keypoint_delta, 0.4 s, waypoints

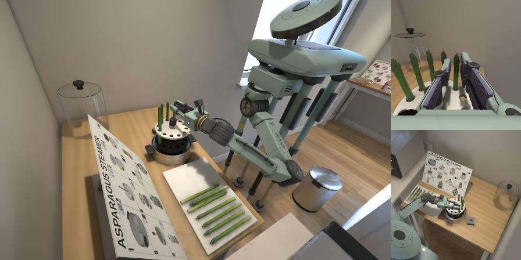R -34 373 659, -70 6 71, 72 -2 70, 18. Base. Camera 1423, 7 59 81, 99 -12 0

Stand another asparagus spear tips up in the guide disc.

R559477430500552489515581490 B500500500
